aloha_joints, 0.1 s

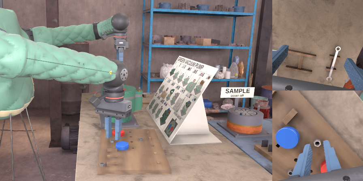R joints -46 100 36 130 88 -77 -11, 544 -443 37, 0 0 -100, -85 53 0, 24. L joints 99 46 -85 126 -79 96 -96, 593 120 207, 0 0 -100, -6 100 0, 110. Torso joints 548. Camera 508 -1324 389, 12 97 -22, 99 -11 3
[1.719, 0.801, -1.475, 2.195, -1.376, 1.672, -1.674, 1.00, -0.802, 1.749, 0.632, 2.269, 1.542, -1.351, -0.194, 0.22, 0.548]

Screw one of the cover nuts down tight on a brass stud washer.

[1.719, 0.801, -1.475, 2.196, -1.376, 1.672, -1.674, 1.00, -0.811, 1.753, 0.624, 2.268, 1.532, -1.335, -0.189, 0.21, 0.548]
